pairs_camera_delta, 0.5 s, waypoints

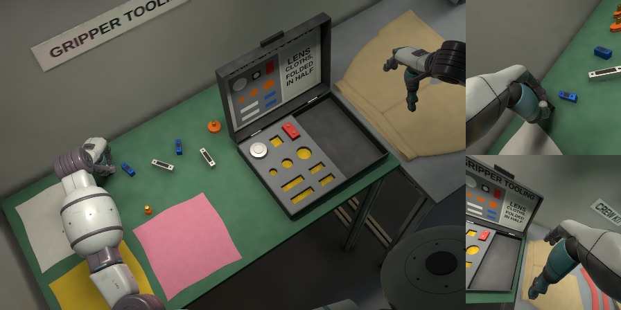R 463 -193 1422, 4 49 87, -27 -83 48, 119, tips 21 -14 152, 30 130 154, 6 130 155. L -408 35 1648, 4 49 87, 5 87 -49, 16, tips 22 -39 153, 30 -75 155, 6 -76 155. Base. Camera 1490, -4 -49 -87

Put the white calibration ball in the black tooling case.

R: position x=+1 y=+0 z=+0 | L: position x=+58 y=-18 z=-56 grip=-14 thumb thumb_x=+0 thumb_y=-8 thumb_z=-2 index index_x=-1 index_y=+4 index_z=-2 middle middle_x=+0 middle_y=+3 middle_z=-1
